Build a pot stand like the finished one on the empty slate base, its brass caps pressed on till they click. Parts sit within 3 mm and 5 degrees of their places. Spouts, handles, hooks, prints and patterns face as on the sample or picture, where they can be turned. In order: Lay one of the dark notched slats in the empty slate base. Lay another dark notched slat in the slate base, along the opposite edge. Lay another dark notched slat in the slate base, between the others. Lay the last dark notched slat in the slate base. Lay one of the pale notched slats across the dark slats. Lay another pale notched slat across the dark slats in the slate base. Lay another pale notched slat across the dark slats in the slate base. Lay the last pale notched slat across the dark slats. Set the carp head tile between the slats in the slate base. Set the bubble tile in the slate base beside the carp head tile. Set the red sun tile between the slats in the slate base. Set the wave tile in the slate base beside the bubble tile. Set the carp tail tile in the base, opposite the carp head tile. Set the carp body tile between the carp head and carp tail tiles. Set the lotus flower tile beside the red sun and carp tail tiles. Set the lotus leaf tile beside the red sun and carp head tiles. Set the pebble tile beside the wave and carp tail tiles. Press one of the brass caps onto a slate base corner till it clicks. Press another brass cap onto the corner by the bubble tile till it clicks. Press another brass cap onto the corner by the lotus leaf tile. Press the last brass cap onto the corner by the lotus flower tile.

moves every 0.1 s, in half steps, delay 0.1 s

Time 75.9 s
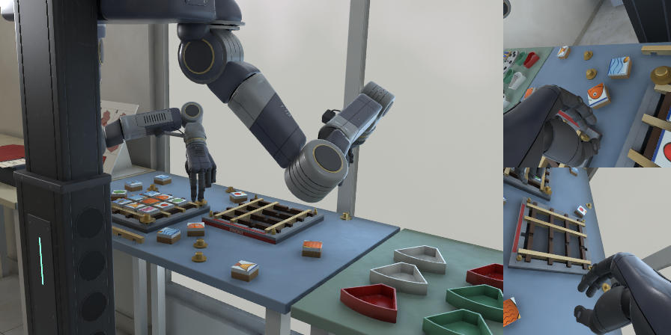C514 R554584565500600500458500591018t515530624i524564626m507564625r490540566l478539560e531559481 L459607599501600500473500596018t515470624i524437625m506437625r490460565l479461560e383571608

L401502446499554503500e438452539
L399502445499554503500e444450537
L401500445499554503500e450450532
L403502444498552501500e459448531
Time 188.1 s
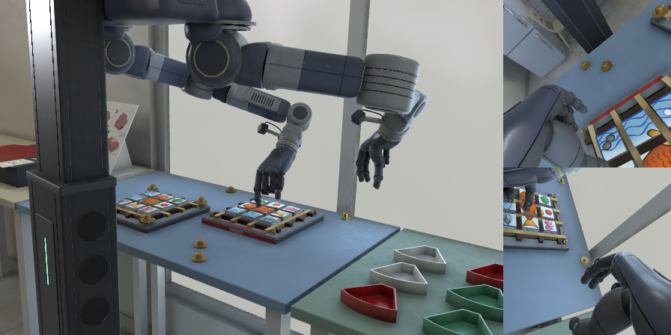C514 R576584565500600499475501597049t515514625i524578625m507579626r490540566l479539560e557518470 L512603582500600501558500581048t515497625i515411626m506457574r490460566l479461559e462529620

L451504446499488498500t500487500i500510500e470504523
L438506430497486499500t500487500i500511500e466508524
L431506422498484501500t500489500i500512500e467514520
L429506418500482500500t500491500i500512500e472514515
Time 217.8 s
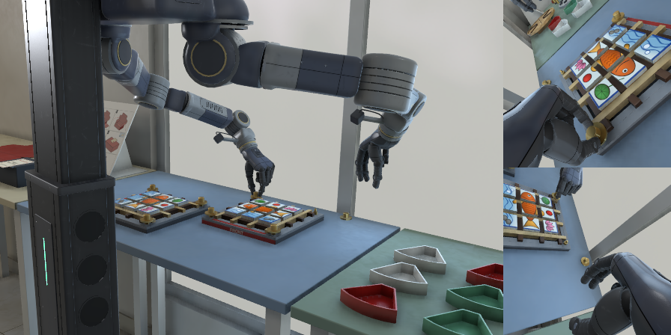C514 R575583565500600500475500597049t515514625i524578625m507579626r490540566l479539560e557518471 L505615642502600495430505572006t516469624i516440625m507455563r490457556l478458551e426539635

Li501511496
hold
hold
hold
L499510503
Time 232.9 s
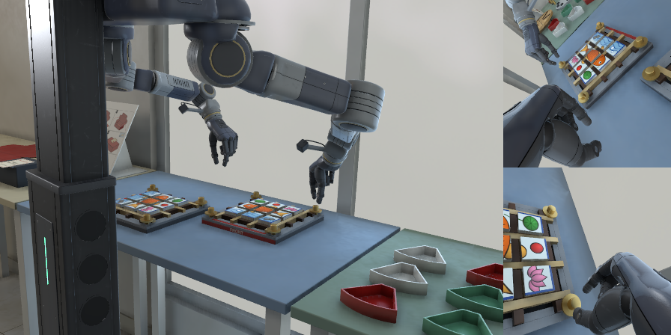C514 R548607610497600501476498597013t515527625i515566625m507544567r490540561l479540554e554532512 L475596662500600500430500572013t515473625i515433625m506456574r490460566l479461559e400527639

R512414459r500499503e522444459
R523428433499500498500m499501504l501499504e521454438
R531450410r500500502l501500502e515472419
R539474397r500501501e508486405
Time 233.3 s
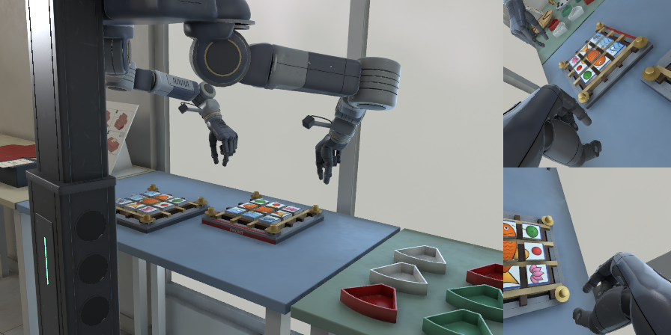C514 R553590597499600501476499597013t515527625i515567625m506543573r490539564l479539559e560519496 L475596662500600500430500572013t515473625i515433625m506456574r490460566l479461559e400527639

R541490391497500499500r500501501l500500501
R536498400r500501501
R529500415
R521500440e489506451
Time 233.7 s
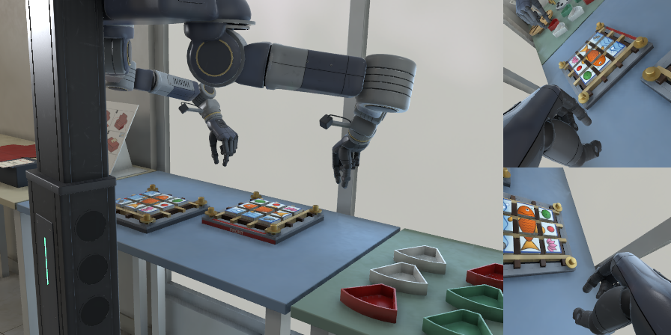C514 R561588577500600500476500597013t515527625i515567625m506543573r490540565l479539560e559518480 L475596662500600500430500572013t515473625i515433625m506456574r490460566l479461559e400527639

R514500464e494500474
R504500483e498498490
hold
hold
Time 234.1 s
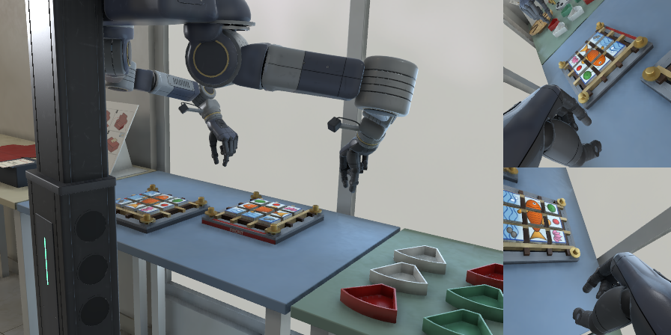C514 R563588570500600500476500597013t515527625i515567625m506543573r490540566l479539560e557519471 L475596662500600500430500572013t515473625i515433625m506456574r490460566l479461559e400527639

hold
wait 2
R500500500
hold
R499500498
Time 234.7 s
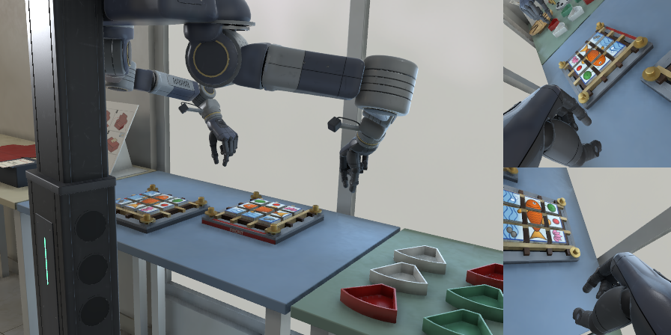C514 R563589570500600500476500597013t515527625i515567625m506543573r490540566l479539560e557519472 L475596662500600500430500572013t515473625i515433625m506456574r490460566l479461559e400527639

hold
hold
hold
hold
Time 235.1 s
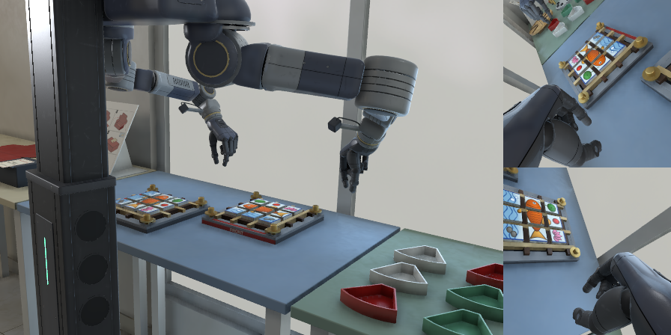C514 R563589570500600500476500597013t515527625i515567625m506543573r490540566l479539560e557519472 L475596662500600500430500572013t515473625i515433625m506456574r490460566l479461559e400527639

hold
hold
hold
hold
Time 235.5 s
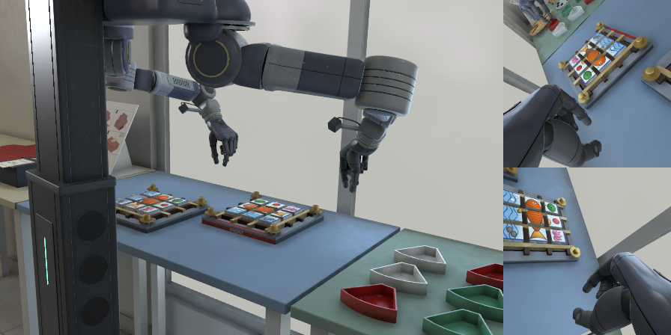C514 R563589570500600500476500597013t515527625i515567625m506543573r490540566l479539560e557519472 L475596662500600500430500572013t515473625i515433625m506456574r490460566l479461559e400527639

done
